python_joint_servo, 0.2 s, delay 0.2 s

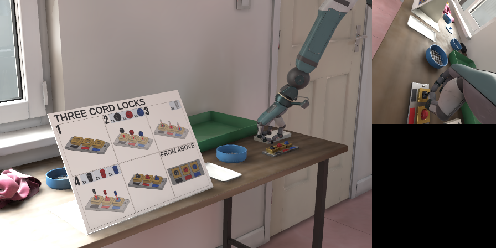R joints -6 42 114 -6 -13, 570 64 41, -11 -14 -98, 95 28 -15, 0, tips 18 34 106, 19 53 108, 6 43 71. Torso joints 605. Base. Camera 551 1752 563, 18 -95 -27, -98 -18 0
arm.servo_j([-0.110, 0.739, 1.991, -0.096, -0.220])
arm.gripper.move(0.000)
arm.move_thumb(0.018, 0.034, 0.106)
arm.move_index(0.019, 0.053, 0.108)
arm.move_middle(0.006, 0.043, 0.071)
torso.move(0.605)
base.move(0.000, 0.000, 0.000)

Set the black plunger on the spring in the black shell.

arm.servo_j([-0.105, 0.765, 1.993, -0.131, -0.173])
arm.move_thumb(0.017, 0.036, 0.106)
arm.move_index(0.019, 0.051, 0.108)
base.move(0.000, 0.000, -0.001)
